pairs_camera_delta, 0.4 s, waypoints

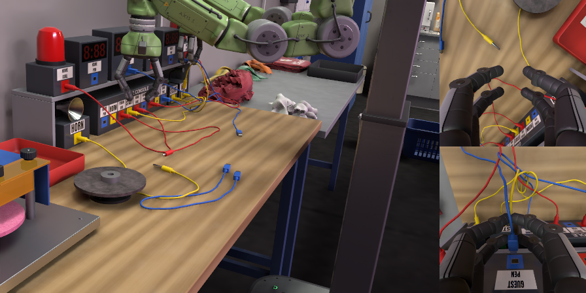R -107 -301 1741, -10 94 32, -36 27 -89, 0, tips 18 -9 145, 18 4 144, -18 13 146, -18 -13 146. L -193 -126 1191, -9 94 32, -99 -4 -17, 27, tips 19 22 147, 18 -21 146, -18 -21 146, -18 21 146. Base. Camera 461, 9 -94 -32

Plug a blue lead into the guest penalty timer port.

R: position x=-12 y=+6 z=+3 rotation rx=+4.8 ry=-2.4 rz=+12.1 thumb thumb_x=+0 thumb_y=+15 thumb_z=-8 index index_x=+0 index_y=-21 index_z=-12 middle middle_x=+0 middle_y=-27 middle_z=-14 ring ring_x=+0 ring_y=+28 ring_z=-14 | L: position x=+1 y=+0 z=+0 grip=+1 thumb thumb_x=+0 thumb_y=+0 thumb_z=+0 index index_x=+0 index_y=-1 index_z=+0 middle middle_x=+0 middle_y=+0 middle_z=+0 ring ring_x=+0 ring_y=+0 ring_z=+0
